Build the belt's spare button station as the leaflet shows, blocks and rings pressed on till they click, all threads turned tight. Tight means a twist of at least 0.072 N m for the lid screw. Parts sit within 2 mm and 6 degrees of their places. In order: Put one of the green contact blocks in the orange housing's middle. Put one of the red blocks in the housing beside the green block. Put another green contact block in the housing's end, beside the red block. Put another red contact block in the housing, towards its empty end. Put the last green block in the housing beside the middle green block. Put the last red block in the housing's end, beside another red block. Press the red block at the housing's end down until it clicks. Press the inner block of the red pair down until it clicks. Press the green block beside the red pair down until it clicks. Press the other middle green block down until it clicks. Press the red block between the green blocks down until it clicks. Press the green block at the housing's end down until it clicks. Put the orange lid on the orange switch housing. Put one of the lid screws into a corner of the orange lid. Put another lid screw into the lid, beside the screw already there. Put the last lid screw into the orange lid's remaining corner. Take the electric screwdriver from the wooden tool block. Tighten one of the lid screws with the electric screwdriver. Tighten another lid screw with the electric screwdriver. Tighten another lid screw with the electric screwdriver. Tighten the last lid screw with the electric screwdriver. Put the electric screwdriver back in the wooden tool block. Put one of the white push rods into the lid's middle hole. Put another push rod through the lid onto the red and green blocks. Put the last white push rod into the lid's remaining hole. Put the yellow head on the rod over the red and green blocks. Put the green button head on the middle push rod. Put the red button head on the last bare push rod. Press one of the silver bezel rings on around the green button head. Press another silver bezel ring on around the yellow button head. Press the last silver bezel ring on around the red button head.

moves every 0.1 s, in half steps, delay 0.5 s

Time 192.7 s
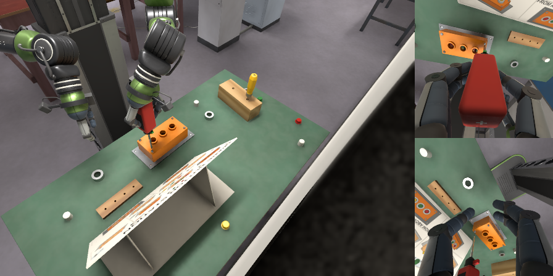C553 R420648368500600500464500593032t500475646i512524647m488524646e330587407 L462634370486598511440501420035t500526644i512473646m488474646e467608458

Lt500465484
hold
hold
hold
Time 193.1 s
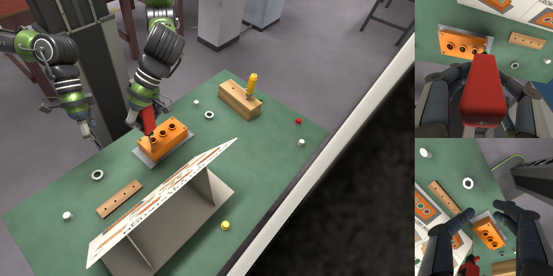C553 R420648368500600500464500593032t500475646i512524647m488524646e330587407 L462637370487599511441501419035t500526644i512473646m488474646e466608460

L500496504
L500488504
L500480504
L500476502
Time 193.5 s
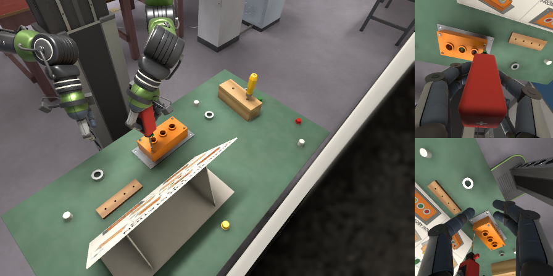C553 R420648368500600500464500593032t500475646i512524647m488524646e330587407 L462638370487599511441501419035t500526644i512473646m488473646e466608460

L500482502
hold
hold
hold
